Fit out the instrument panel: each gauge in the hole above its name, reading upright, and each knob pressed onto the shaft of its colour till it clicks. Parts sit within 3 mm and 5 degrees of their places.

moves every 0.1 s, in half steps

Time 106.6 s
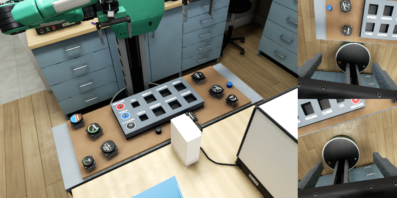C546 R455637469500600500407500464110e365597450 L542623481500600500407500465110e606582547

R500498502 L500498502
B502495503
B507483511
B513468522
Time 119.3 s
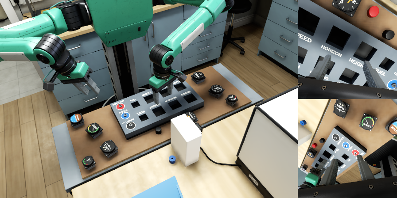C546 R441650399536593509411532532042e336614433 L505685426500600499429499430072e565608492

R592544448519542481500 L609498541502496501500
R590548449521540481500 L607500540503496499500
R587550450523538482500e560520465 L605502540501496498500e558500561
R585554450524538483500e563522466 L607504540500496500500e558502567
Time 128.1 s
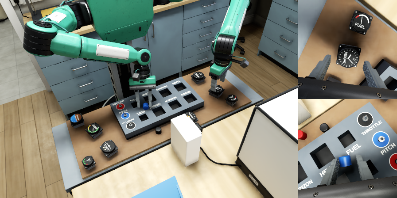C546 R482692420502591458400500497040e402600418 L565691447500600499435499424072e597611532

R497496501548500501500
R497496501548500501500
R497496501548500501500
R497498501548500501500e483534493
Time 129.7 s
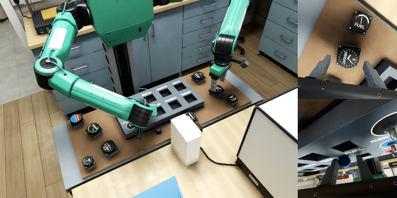C546 R481692420498562578400500497040e399633414 L565691447500600499435500424072e597612532

hold
hold
hold
R497498501500500500460
hold
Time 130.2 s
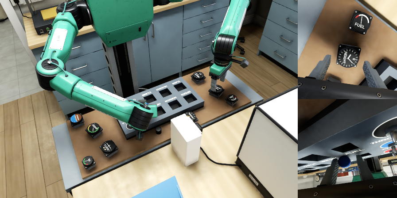C546 R481692420498561579400500497036e400635414 L565691447500600499435500424072e597612532

hold
hold
R499496502
R499490502
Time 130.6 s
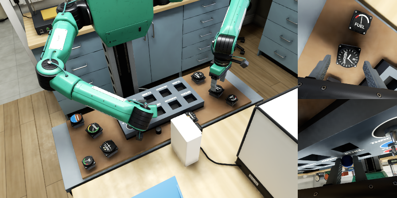C546 R481692420498561579400500497024e400635414 L565691447500600499435500424072e597612532

R497486501494500500500
R497488501483500501500
R497492501471500499500
R497494501461500498500e482452498 Le498502493
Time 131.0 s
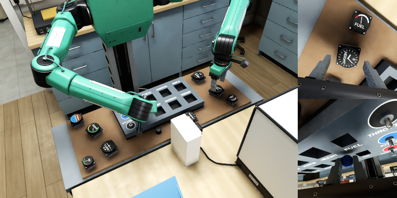C546 R481690420498572570400500497024e397630414 L565691447500600499435500424072e597612532

R497496501454500498500
R497496501452500499500
R497498501450500499500
R498496499451500497500
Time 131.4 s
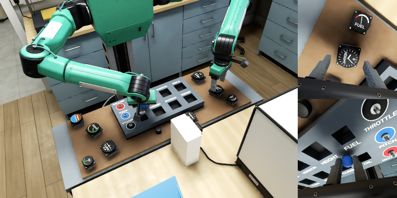C546 R481690420499591541400500497024e392619414 L565691447500600499435500424072e597612532

R498496499453500497500
R498496499453500497500e502450507
R498498499452500499500
R497498501452500499500
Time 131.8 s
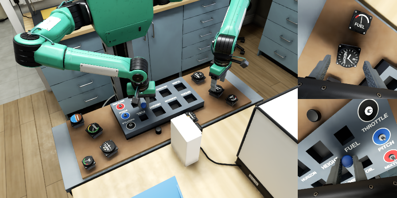C546 R481690420500600507400500497024e391608415 L565691447500600499435500424072e597612532

R497498501452500499500
R497498501451500497500
R499498502451500497500
R497500501452500499500
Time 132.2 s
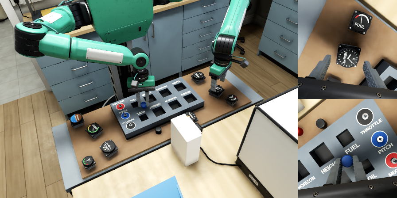C546 R481690420502596473400501497024e395600417 L565691447500600499435500424072e597612532

R498502499452500499500
R498502499452500499500
R497502501456500499500e556486509
R497502501467500498500
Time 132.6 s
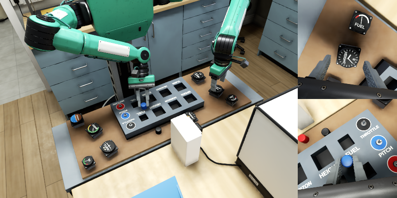C546 R481691420503583444400501496024e405596419 L565691447500600499435500424072e597612532

R497500501479500500500
hold
hold
hold
hold
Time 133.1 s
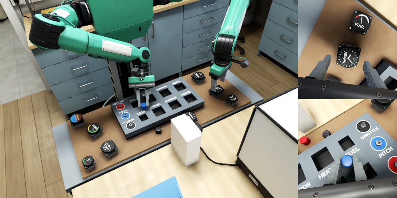C546 R481691420502579439400500496024e409596420 L565691447500600499435500424072e597612532

hold
R498500499
hold
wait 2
R497504503
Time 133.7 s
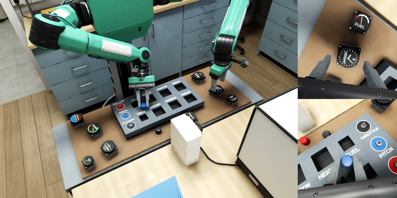C546 R481691419502579439400500496024e409596420 L565691447500600499435500424072e597612532

R497510503
R497510501
R498506499
hold
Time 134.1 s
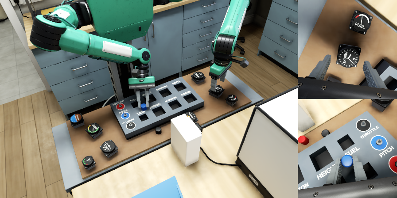C546 R481693420502579439400500496024e409597420 L565691447500600499435499424072e597612532

hold
R497504501501500498516
hold
hold
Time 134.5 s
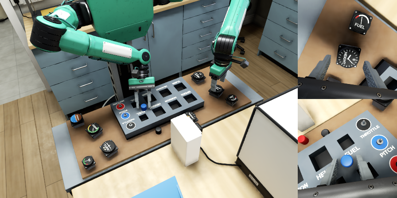C546 R481693420503579439400501496040e409597420 L565691447500600499435500424072e597612532

R497498501
R497498501502500501500
R499496502510500501500
R499494504521500500500
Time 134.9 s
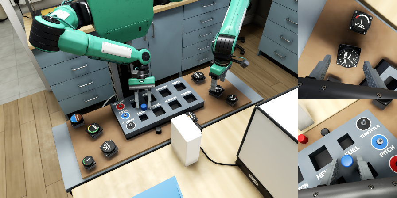C546 R481693420502582443400500496040e408597419 L565691447500600499435499424072e597612532

R497496503534500500500
R495498503542500501500
R497500501546500502500
R497502501546500502500
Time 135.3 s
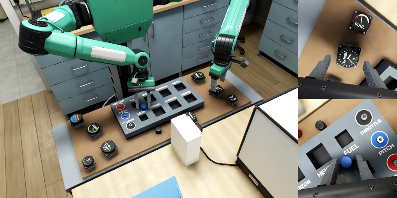C546 R480693420501595469400500497040e399599418 L565691447500600499435500424072e597612532

R499502502546500500500
R499502504544500499500
R497502503537500501500
R497500503525500502500
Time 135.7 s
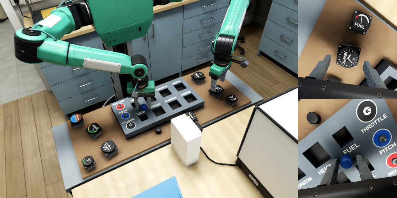C546 R480694420500600497400500497040e393605416 L565691447500600499435500424072e597612532

R499500502513500500500
hold
hold
hold
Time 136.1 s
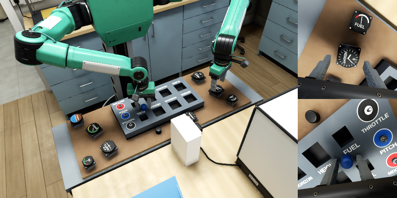C546 R480694420500600501400500497040e392607416 L565691447500600499435500424072e597612532

R497498501500500500460
hold
hold
hold
R496490501
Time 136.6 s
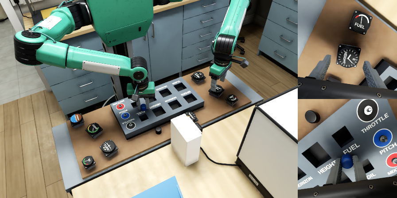C546 R480694420500600501400500497024e392607416 L565691447500600499435500424072e597612532

R492474499e499484504
R475464492
R450464480
R429476471
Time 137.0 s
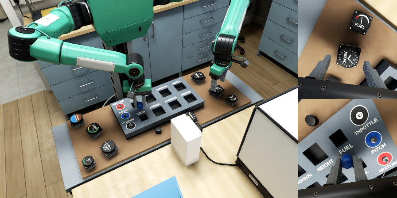C546 R475688418500600501400500497024e386603417 L565691447500600499435499424072e597612532

R422486467
R431498472
R452508480499500502500
R474510490
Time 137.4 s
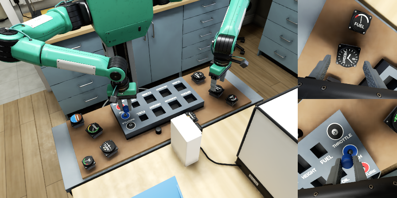C546 R462687412500600501400500497024e372605419 L565690447500600499435500424072e597612532

R489506496
hold
hold
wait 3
R501498503
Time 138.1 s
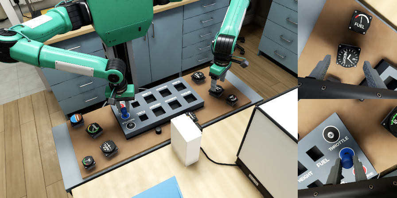C546 R461688411500600501400500497024e371605419 L565691447500600499435500424072e597612532

hold
hold
hold
R499500502
R499502502e509498499
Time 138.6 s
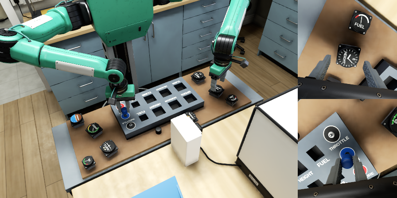C546 R461688411500600501400500497024e372605419 L565691447500600499435500424072e597612532

R499506502e509498499
R499508502
R499512502
R499512502
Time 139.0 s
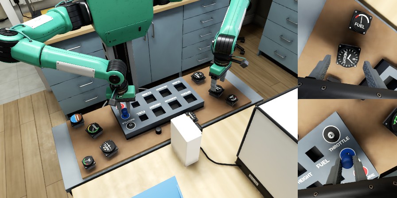C546 R461690411500600500400500497024e372605419 L565690447500600499435500424072e597612532

R499512502
hold
hold
R497504501
R497496501
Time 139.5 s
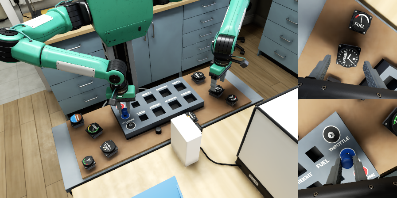C546 R461690411500600500400500497024e373605419 L565691447500600499435500424072e597612532

R497494501
hold
R497498503
R497504501
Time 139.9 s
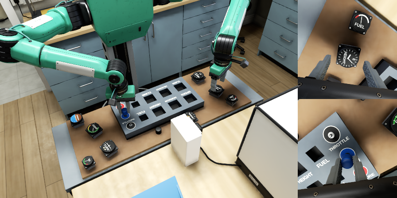C546 R461689411500600501400500497024e372605419 L565691447500600499435500424072e597612532

R499512502
R499514502
hold
L499498502
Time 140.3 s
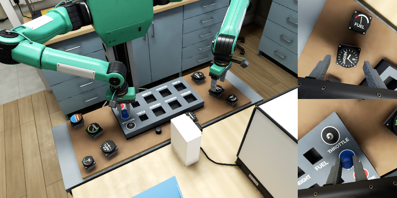C546 R461692411500600501400500497024e372606418 L565691447500600499435500424072e597612532

hold
hold
R499508502 L497516501
R499520502 L496532501500502500500
R499524502 L496538501
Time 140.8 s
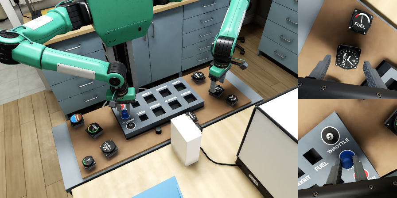C546 R461692411500600500400500497024e373607418 L564694447500600499434500425072e597613531

R499532502 L501528498
L501518498
R499530504
R499528504
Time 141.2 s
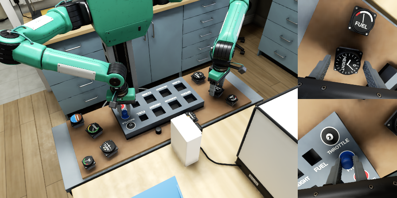C546 R461693411500600500400500497024e373607418 L564698447500600499434500425072e597615530

hold
hold
hold
L501498498
hold
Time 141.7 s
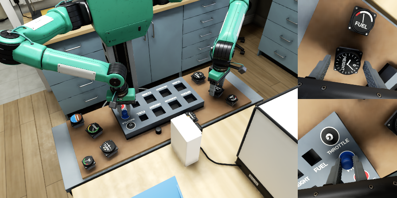C546 R461693411500600500400500497024e373607418 L565698447500600499434500425072e597615530

L499498497
hold
hold
L500500500
R499518504
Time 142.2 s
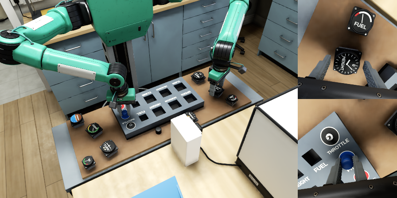C546 R461693411500600500400500497024e373607418 L564698447500600499434500425072e596615530

R499502504
R499494504
hold
hold
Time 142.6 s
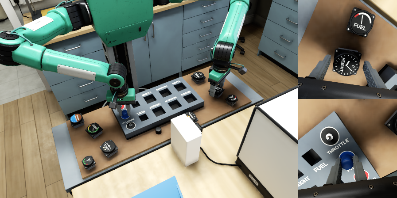C546 R461693411500600501400500496024e372607418 L565698446500600500434500425072e597615530

hold
hold
R499494504500500500540 L499498502500500500460
R499494504500500500540 L499498502500500500460
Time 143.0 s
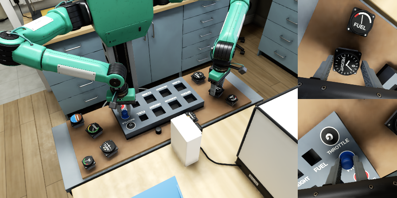C546 R461693411500600500400500496037e372607418 L565698446500600500434500425055e597615530

R499494502500500500540 L499500502500500500460
R499498502500500500524 L499500502500500500490
L499500502500500500490
L499500502500500500490
R496490501500504500500 L496486501500498500500
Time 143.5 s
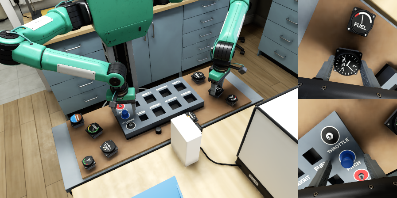C546 R461692411500600500400500496071e372607418 L565698446500600500434500425055e597615530

R489470496500508500500e492484506 L489466496500494500500
R466458487500522500500e471480512 L468444488500484500500
R439462474500542500500e446486518 L441434475500472500500
R417480465500558500500e428498523 L417438463500460500500
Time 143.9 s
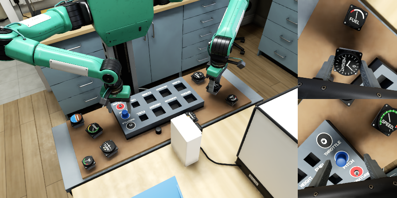C546 R455686408500600501401500513071e365604421 L559689444500600500443500418055e594611527

R408498460500564500500e427508525 L403456456501454498500
R408510460500564500500e431514524 L399472453501450498500e447476424
R412518461500562500500e438518524 L400484453500450500500e443482423
R424522467499554502500 L400490453497448501500e440488424
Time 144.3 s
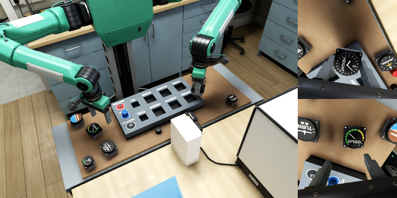C546 R436687400500600501417500555071e350606426 L538682434501600501475501403055e584605512

R444522478499540502500 L397494454497448501500e434492424
R468516488499524502500 L399498455498448499500
R489508496 L400500453500448500500
L400504453500448500500
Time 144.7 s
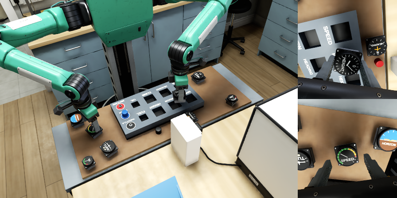C546 R428691396500600501430499571071e345608429 L517682424500600500512500401055e570603497

L399508455498450499500
L413514464497456501500
L437518474497468501500
R501496503 L467516485497482501500
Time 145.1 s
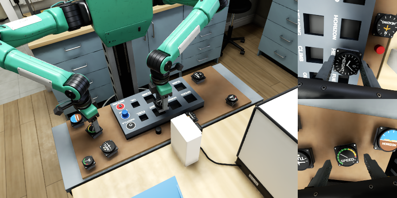C546 R428691396500600501430499571071e345608429 L499685415500600500542500409055e555606486

L489508496498492499500
Le491498495
hold
hold
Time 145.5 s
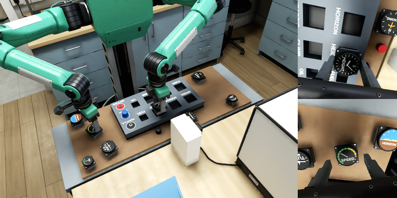C546 R428691396500600501429499571071e345608429 L497686415500600500545499411055e553605485

hold
L501498503
hold
L503498505
hold
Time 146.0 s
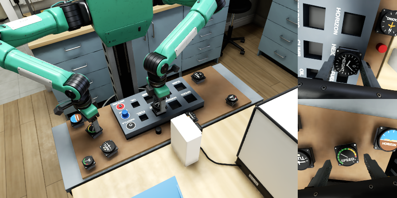C546 R428691396500600501429499571071e345608429 L497686415500600500545499411055e553605485

R503498505
hold
R501498503
R499500502
R501514503 L497502503502500501500
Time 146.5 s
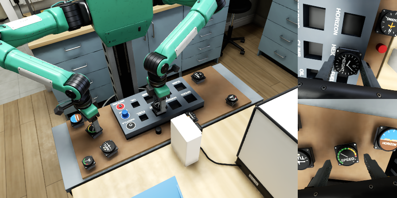C546 R428691396500600501429499571071e345608429 L497686415500600500545499411055e554605485

R501530503 L495508503
R501536503498500499500 L497520503
R499530502 L499530502
R501516504 L501532503
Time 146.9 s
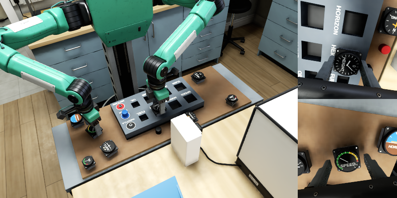C546 R428698396500600500429500571071e346611428 L496690415500600501545501411055e553608484

L501526503
L501514504
hold
hold
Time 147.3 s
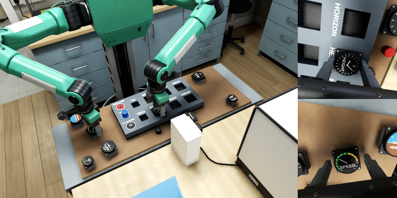C546 R428699396500600500429500571071e346611427 L496694415500600501545500411055e553610484

L501500503
R499498502500500500460 L501500503500500500517
R499498502500500500460
R501498503500500500460
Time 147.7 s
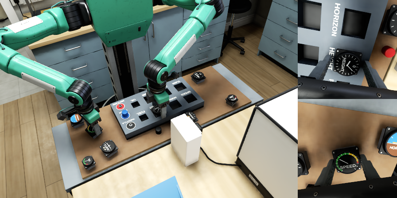C546 R428699396500600500429500571055e346611427 L496694415500600501545501411072e553610483

R501498503500500500490
R503494503500498500490 L501494503
R507476504500498500490 L505474504
R517454507500494500500 L516454509
R543440518500486500500 L548454528
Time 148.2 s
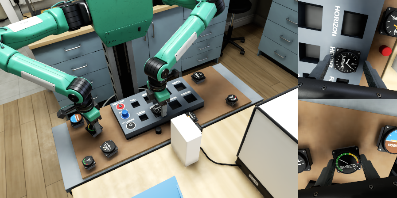C546 R429696396500600500429500570055e346610428 L497691415500600501545500411072e554608485

R569434528500478500500e550466482 L582468545
R584434533500472500500e564462478 L603482552499500502500
R586438532500470500500e567466480 L605486553
R586450532500470500500e572474479 L602490554
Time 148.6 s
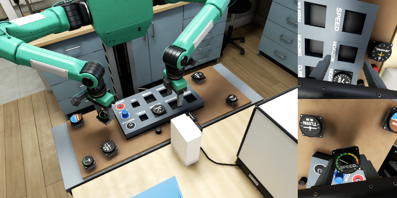C546 R445682402500600500416500555055e357602424 L517685424499600500545500411072e570604497

R590462535500470500500e578478479 L601494553
R595476537500468500500e589484478 L601496551
R599488538500466500500e595492480 L603502552e556500566
R601496539500466500500e596498482 L602506554e553504570
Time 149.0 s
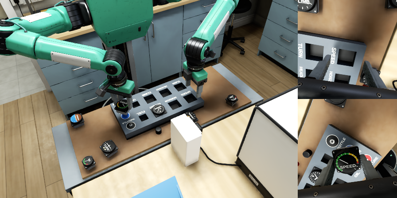C546 R464677409499600501406499534055e374598420 L538685435500600500545500411072e583603512

R599498538501466498500e597500485 L602510554e550512573
R599502538501466498500 L601514553e545514569
R599504538499464497500 L599518551
R597508537498466499500 L597524550
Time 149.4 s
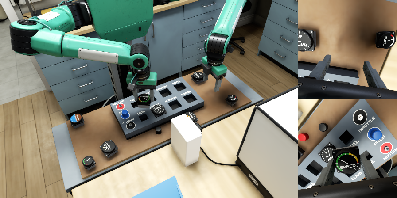C546 R485677417500600501400500510055e395599418 L559688445499600500545500411072e594605528

R597508537500466500500 L597526550
R597510537500466500500 L597530550
R597512537501466498500e601518513 L595536551e523522558
R595514537499466497500 L594540549e519522552
